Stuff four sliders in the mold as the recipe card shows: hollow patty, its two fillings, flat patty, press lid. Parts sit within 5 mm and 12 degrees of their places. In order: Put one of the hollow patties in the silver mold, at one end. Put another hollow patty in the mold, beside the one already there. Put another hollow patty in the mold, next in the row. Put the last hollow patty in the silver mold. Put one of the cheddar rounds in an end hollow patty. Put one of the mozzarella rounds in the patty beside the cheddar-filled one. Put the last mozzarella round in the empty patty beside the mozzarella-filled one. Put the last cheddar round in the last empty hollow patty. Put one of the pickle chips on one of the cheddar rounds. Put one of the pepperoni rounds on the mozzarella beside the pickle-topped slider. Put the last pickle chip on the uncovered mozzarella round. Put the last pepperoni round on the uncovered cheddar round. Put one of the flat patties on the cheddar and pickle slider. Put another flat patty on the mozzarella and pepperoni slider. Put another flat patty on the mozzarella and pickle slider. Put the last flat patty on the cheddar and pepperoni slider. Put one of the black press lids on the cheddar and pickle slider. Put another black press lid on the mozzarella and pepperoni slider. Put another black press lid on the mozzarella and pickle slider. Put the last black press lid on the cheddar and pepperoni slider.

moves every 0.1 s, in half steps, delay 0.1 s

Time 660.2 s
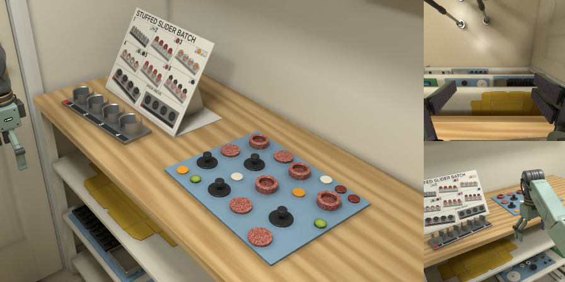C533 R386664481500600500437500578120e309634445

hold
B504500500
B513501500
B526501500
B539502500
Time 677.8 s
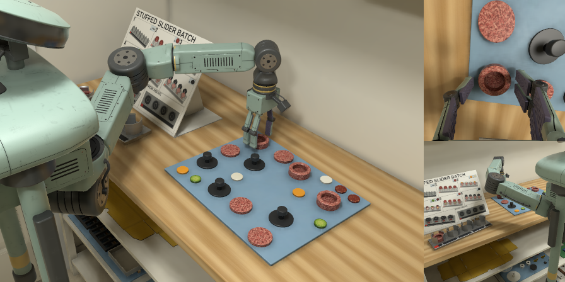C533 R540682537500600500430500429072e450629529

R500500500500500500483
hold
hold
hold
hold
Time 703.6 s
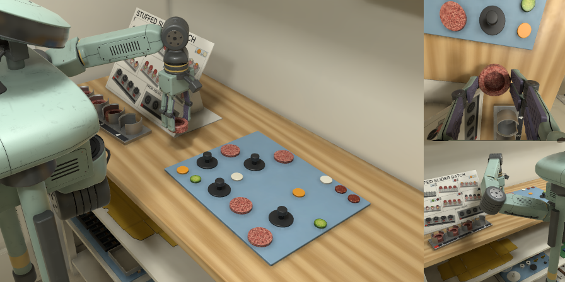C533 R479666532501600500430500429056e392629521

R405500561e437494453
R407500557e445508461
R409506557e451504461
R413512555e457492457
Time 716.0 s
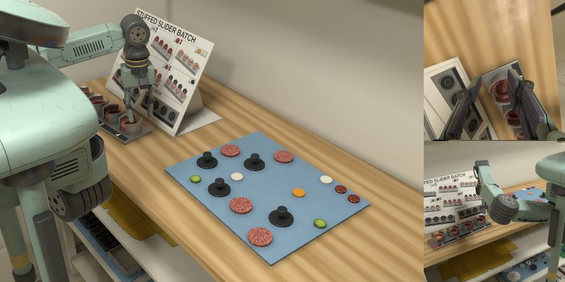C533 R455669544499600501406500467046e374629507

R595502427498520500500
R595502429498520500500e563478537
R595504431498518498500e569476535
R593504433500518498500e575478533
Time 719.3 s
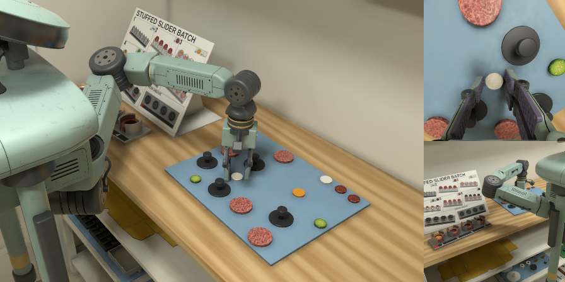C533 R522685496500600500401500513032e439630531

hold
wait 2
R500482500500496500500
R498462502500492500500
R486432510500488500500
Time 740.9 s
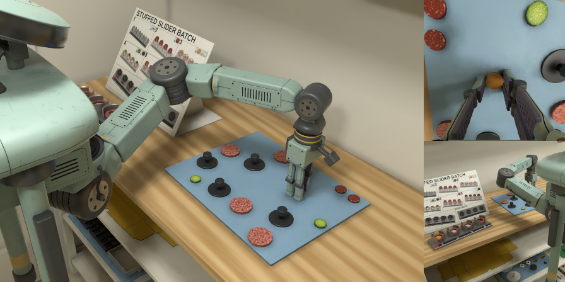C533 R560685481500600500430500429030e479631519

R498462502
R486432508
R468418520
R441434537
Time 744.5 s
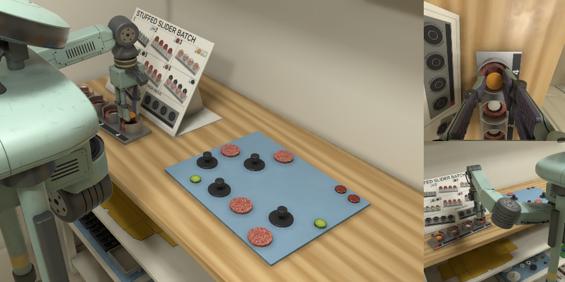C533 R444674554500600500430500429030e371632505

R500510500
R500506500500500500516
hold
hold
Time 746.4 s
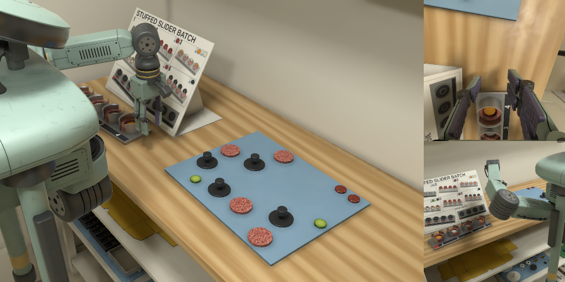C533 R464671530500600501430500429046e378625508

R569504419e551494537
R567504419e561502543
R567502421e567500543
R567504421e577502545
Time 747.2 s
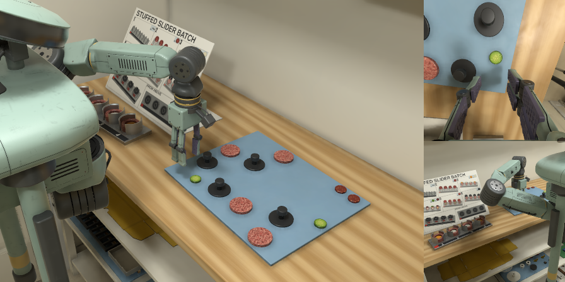C533 R491673497499600500430500429046e406623524

R514510486e524524518
Re508512508
R500500500
hold
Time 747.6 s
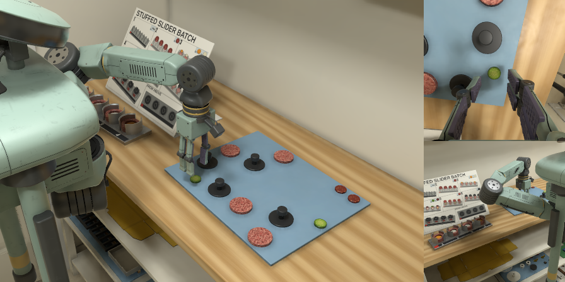C533 R495675493500600500430500429046e412626527

hold
hold
R500516500
R500534500
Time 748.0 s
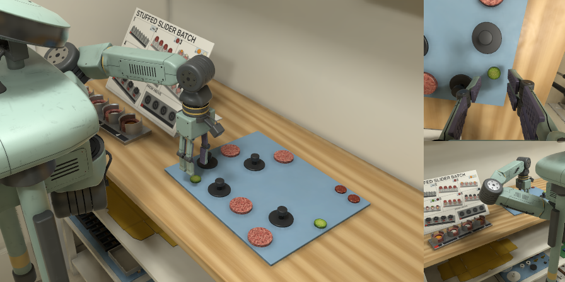C533 R495675493500600500430500429046e412626527

R500540500
R502536500
R500528500
R500522500
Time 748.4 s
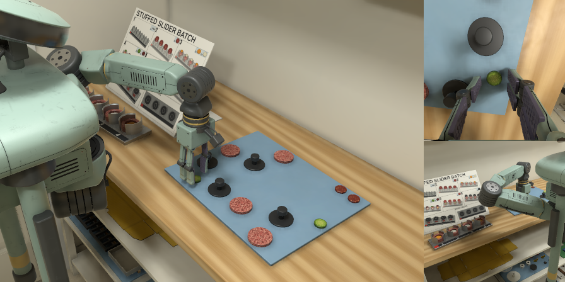C533 R495683493500600500430500429046e412629529

R500512500
R500506500
hold
hold
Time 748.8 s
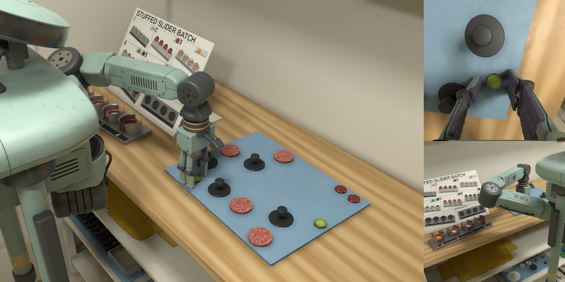C533 R495685493500600500430500429046e412630529

R500500502500500500481
hold
hold
hold
hold
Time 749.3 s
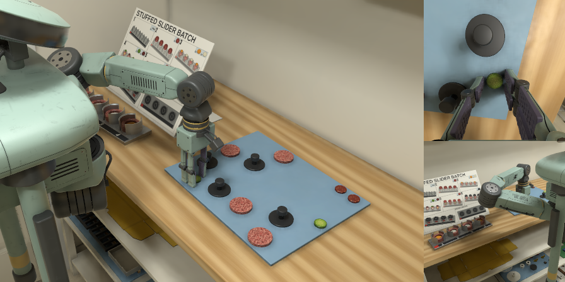C533 R495685493500600500430500429032e412630529

R500500500500500500497
hold
hold
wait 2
R500482500
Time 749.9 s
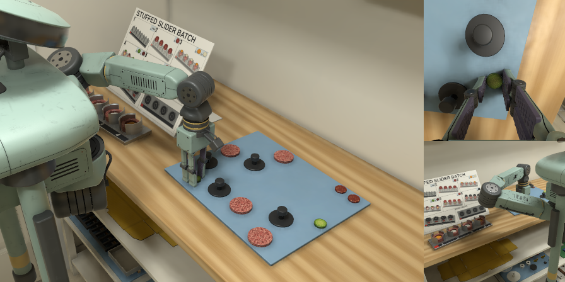C533 R495685493500600500430500429028e412630529

R498460502
R486432512
R472418528
R451438555
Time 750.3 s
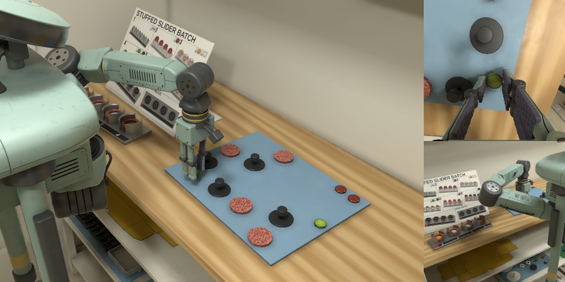C533 R494678494500600500430500429028e410628528

R433470575
R421492587e405526467
R417498591e403514455
R419500587e411498447
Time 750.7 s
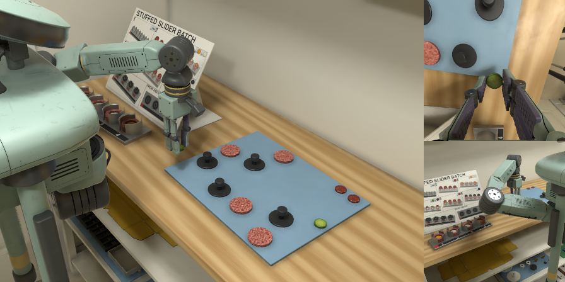C533 R481669508501600499430500429028e395632523

R417500589e419496445
R417502589e431490443
R417500591e441492447
R419500589e451504459
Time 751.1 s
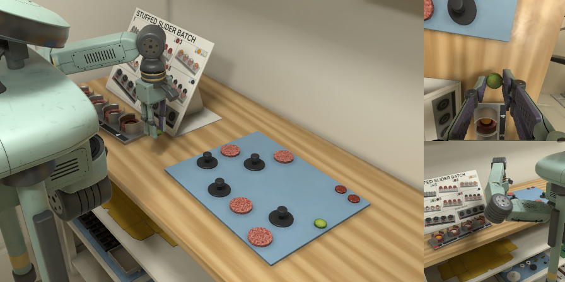C533 R465669526501600499430500429028e379631512

R419500587e463500465
R419502589e471488464
R417500591e478494472
R419500589
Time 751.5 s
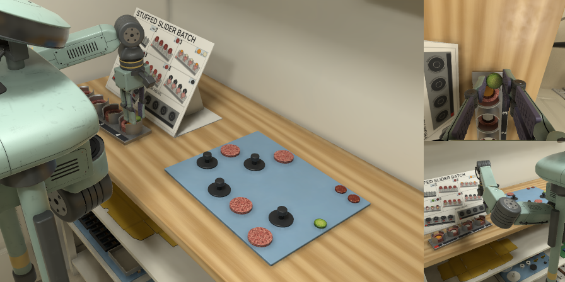C533 R448669544501600499430500429028e371631505

R421502587
R421502587
R421500587e502492498
R419502589e508480500
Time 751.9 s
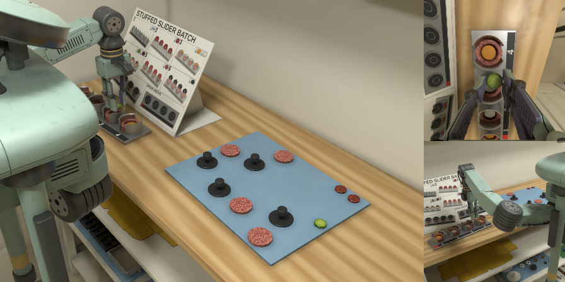C533 R432669562501600499430500429028e368634503

R419500591e514484508
R421500589
R419502589
R423506587
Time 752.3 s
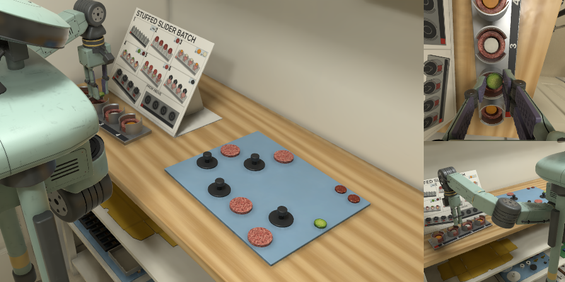C533 R415669580501600499430500429028e371631506

R425512585
R443516567
R467516541
R486510518
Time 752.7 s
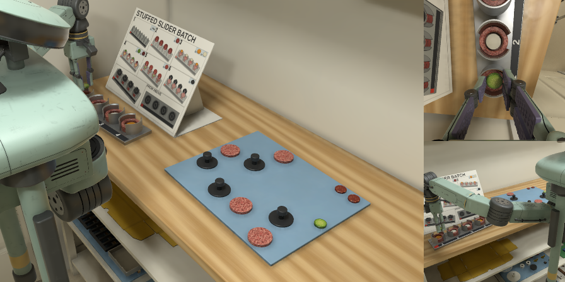C533 R401671596501600499430500429028e378634513

hold
hold
hold
R500506502
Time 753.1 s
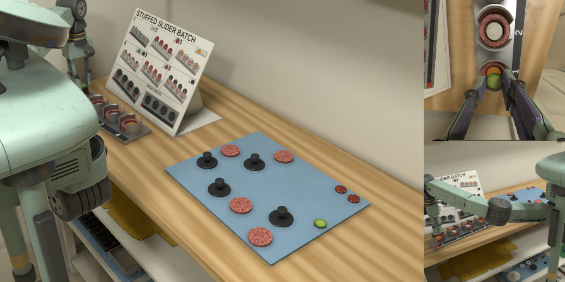C533 R399672599500600500430500429028e379634514

R500512502502500500500
R502516500
R502514500
R502510500
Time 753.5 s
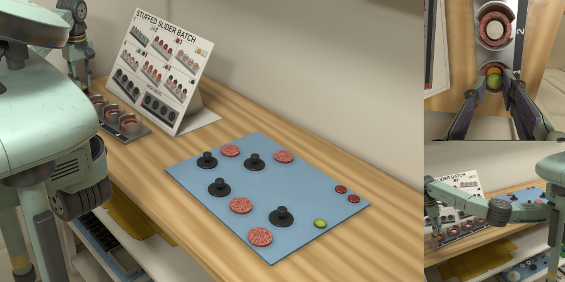C533 R399674599500600501430500429028e378635514

R500506500500500500517
hold
hold
hold
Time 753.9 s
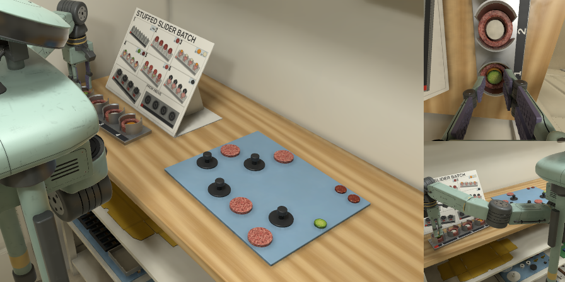C533 R399675599500600501430501429034e378636513

hold
hold
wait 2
R504484496
R514470488
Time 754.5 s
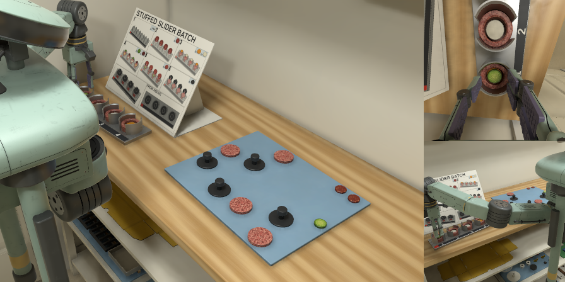C533 R399675599500600500430500429045e378636513

R541470463
R569482437
R583490423
R587494419
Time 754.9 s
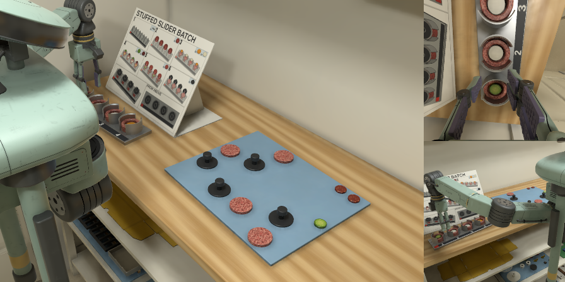C533 R409670590500600501430501429045e375633510

R589498419
R589500419
R587500421
R587500421
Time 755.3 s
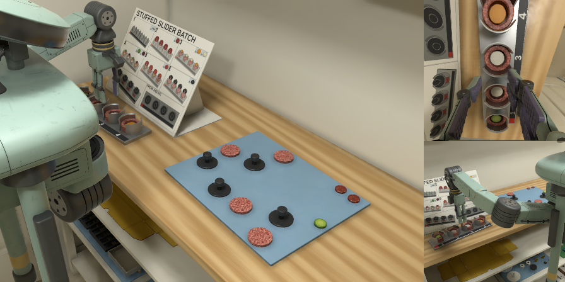C533 R427669573499600502430501429045e371631505

R589498421
R589498419
R587500421e518478506
R591500419e524474510
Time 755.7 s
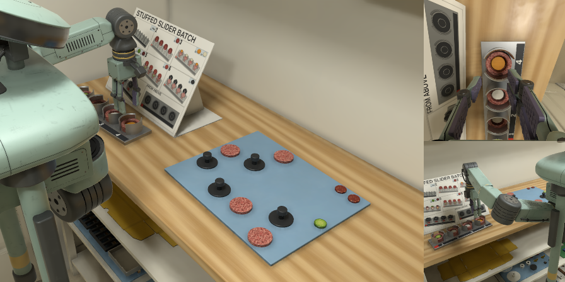C533 R445669557500600501430501429045e372628505

R589500421e530494526
R591498419e537510539
R589500425
R595500427
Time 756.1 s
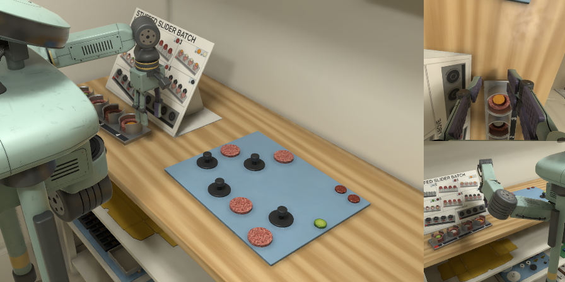C533 R463669540500600501430501429045e378626509

R597500429e569500549
R599500432e577506553
R601502438e587492545
R603502442e595480535
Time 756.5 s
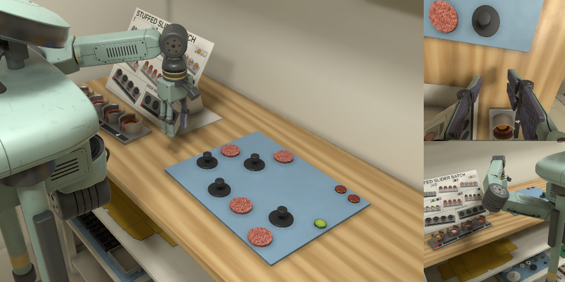C533 R483669526500600501430500429045e392625519

R605502446e603502540
R607502450e611506538
R607504454
R609502456e616502520
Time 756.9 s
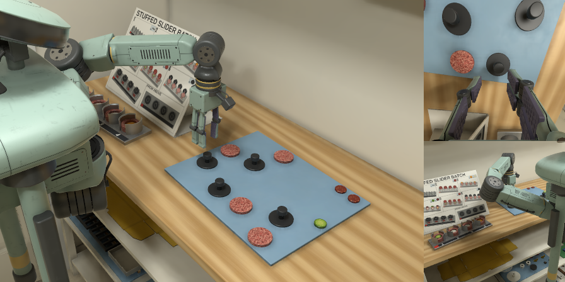C533 R504670515499600500430500429045e413623526

R611504460e622520518
R611504462
R613504460
R613502460
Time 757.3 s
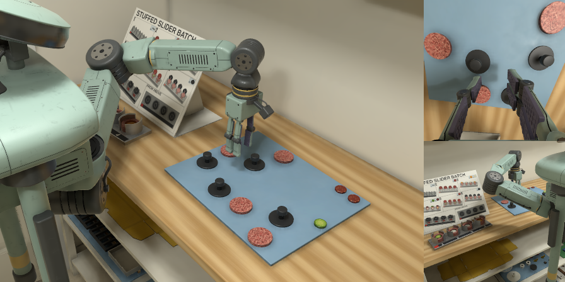C533 R527670506499600500430500429045e438625529

R611504462
R613504462
R611504462
R613502460
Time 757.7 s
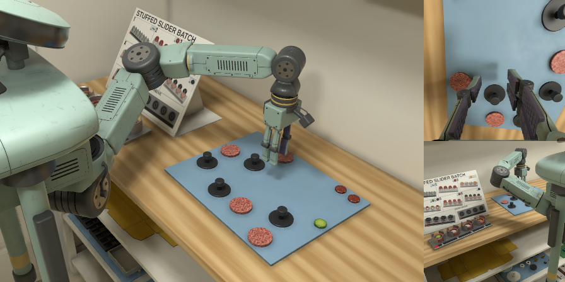C533 R550671498499600500430499429045e462624524

R611504464
R613504462
R611508464
R607512464
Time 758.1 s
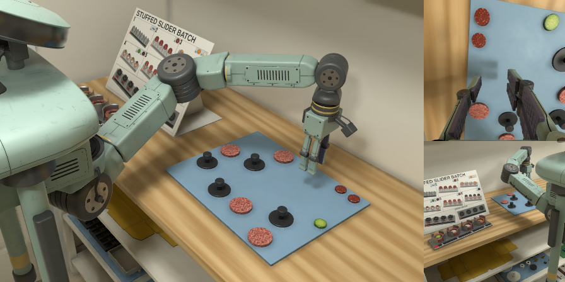C533 R573672490499600500430499429045e484626512

R582516475
R550516485
R522510496
hold
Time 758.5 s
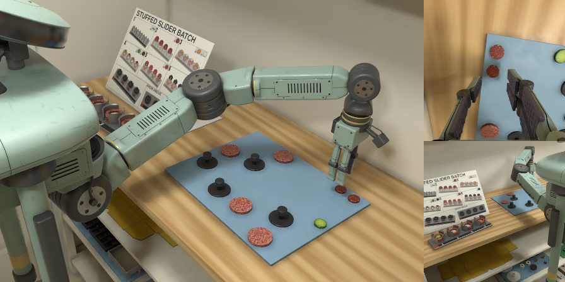C533 R587675484499600500430500429045e500630499

hold
hold
R500516502
R500534502
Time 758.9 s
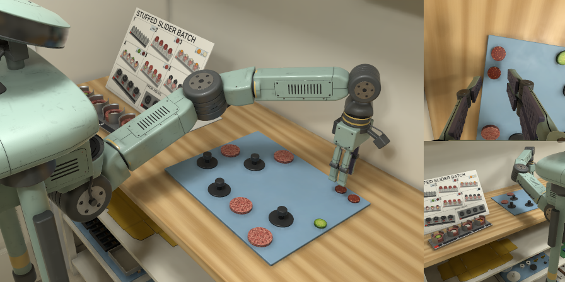C533 R588675485500600501430500429045e500631499

R500542502
R500538502
R500528500
R500522500
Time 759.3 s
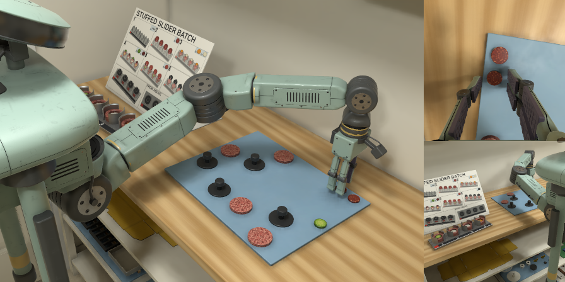C533 R588683485500600501430500429045e500634501

R500514500
R500506500
hold
R500502500500500500479
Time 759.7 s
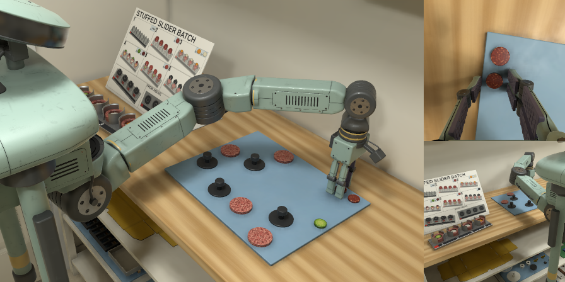C533 R588685485500600501430500429045e500635502

hold
hold
hold
hold
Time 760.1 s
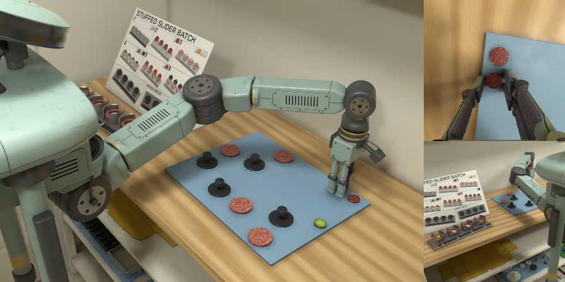C533 R587685485500600500430500429030e499635502

hold
hold
hold
R502484502
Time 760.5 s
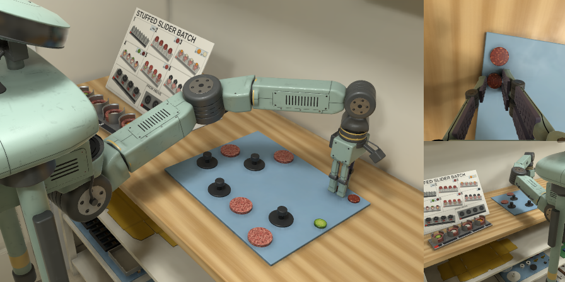C533 R587685485500600500430500429026e500635502

R498462502
R484430504
R464416513
R434432527
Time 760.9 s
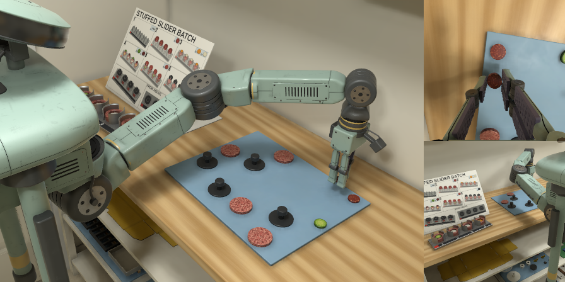C533 R586676486500600501430501429026e499632501

R409464537
R393486542
R389494542
R387498542
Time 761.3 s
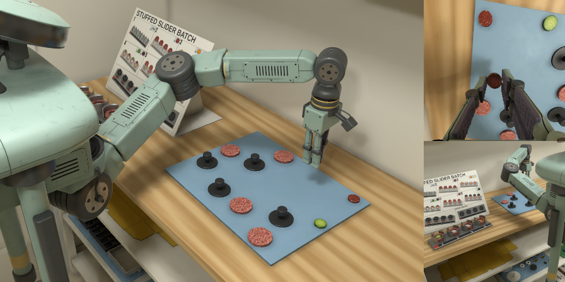C533 R567668493501600501430501429025e483625512

R389498544
R389498544
R387498542
R387498542
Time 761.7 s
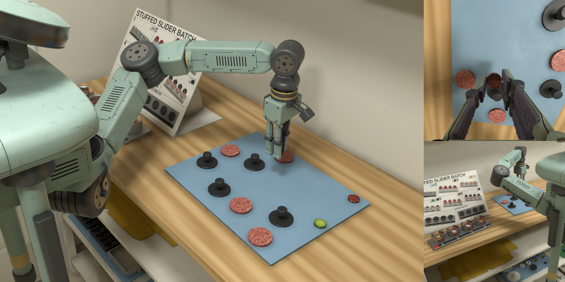C533 R544668502501600501430502429025e461623523

R389498542
R391500544
R389500546
R391498546
